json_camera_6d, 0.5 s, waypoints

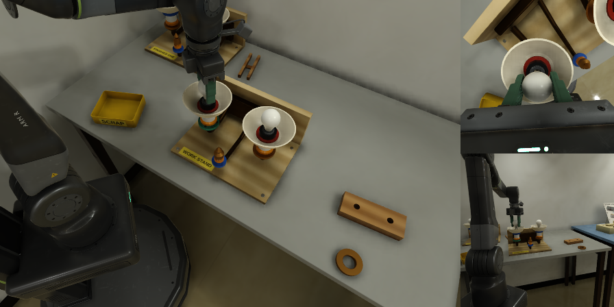R -56 -149 675, -2 56 83, 40 76 -51, 41. Camera 661, 2 -56 -83
{"arm": {"position": [-0.056, -0.149, 0.675], "rotation": [0.917, -0.318, 0.240, 0.398, 0.762, -0.511], "gripper": 0.041}}

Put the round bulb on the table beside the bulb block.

{"arm": {"position": [-0.056, -0.149, 0.675], "rotation": [0.058, -0.824, 0.563, 0.998, 0.060, -0.014], "gripper": 0.038}}
